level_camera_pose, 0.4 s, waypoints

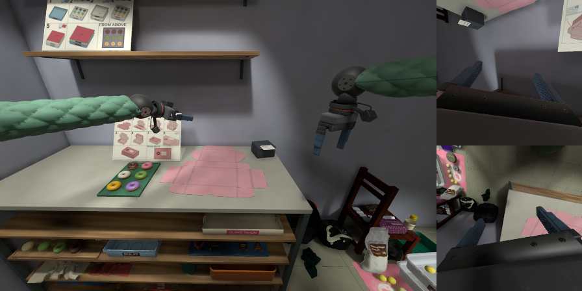R 379 240 499, 0 100 0, -92 0 -39, 110. L -171 186 761, 56 32 77, -75 -20 63, 110. Base. Camera 509, 0 42 91, 100 0 0
R595560375500600500408500461110 L457546440556532577425480563110 B500500500

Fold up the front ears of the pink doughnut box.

R594560375500600500408500461110 L452558437540563566415499553110
